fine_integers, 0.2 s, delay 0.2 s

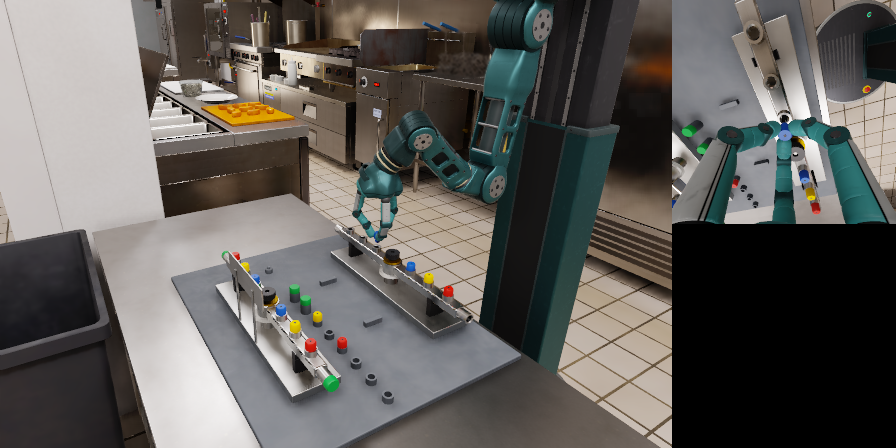R 401 -24 127, 0 0 -100, -70 71 0, 11, tips 0 -13 152, 13 8 152, -12 7 151. Base. Camera 937 762 571, -44 -80 -41, -88 48 0
40088,-2428,12734,-11962,29018,-12,1089,0,-1285,15154,1302,752,15157,-1156,668,15090,0,0,0

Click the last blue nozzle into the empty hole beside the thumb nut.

39862,-2577,12790,-12089,28966,-12,0,0,692,13960,-1089,-743,13365,1044,-632,13690,0,0,0
